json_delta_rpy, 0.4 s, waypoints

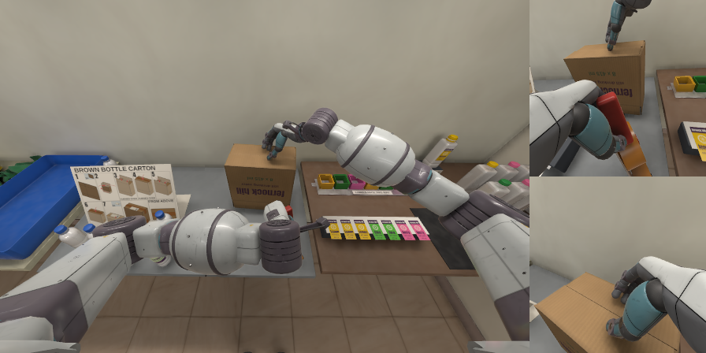R 714 -17 1085, -2 50 -87, 98 17 8, 41, tips 21 27 154, 34 89 154, 9 89 155. L 427 -74 992, 16 -33 -93, -91 -42 0, 18, tips 21 -41 153, 33 -79 154, 9 -78 154. Base. Head 0 46. Camera 131 -1 1532, 70 0 -72, 0 -100 0

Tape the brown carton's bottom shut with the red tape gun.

{"right": {"position": {"x": 0.2, "y": 2.3, "z": -14.6}, "rotation": {"roll": -0.1, "pitch": 1.3, "yaw": 0.2}, "thumb": {"thumb_x": -2.4, "thumb_y": 1.3, "thumb_z": -0.4}, "index": {"index_x": -0.4, "index_y": 0.8, "index_z": -0.4}, "middle": {"middle_x": -0.6, "middle_y": 2.4, "middle_z": 2.4}}, "left": {"position": {"x": 3.0, "y": -1.7, "z": 15.9}, "rotation": {"roll": -0.2, "pitch": -0.1, "yaw": 0.0}, "grip": 0.02, "thumb": {"thumb_x": 2.1, "thumb_y": -11.0, "thumb_z": -3.0}, "index": {"index_x": -0.9, "index_y": 7.2, "index_z": -2.3}, "middle": {"middle_x": -0.4, "middle_y": 2.6, "middle_z": -1.3}}, "head": {"pan": 0.2, "tilt": 0.1}}
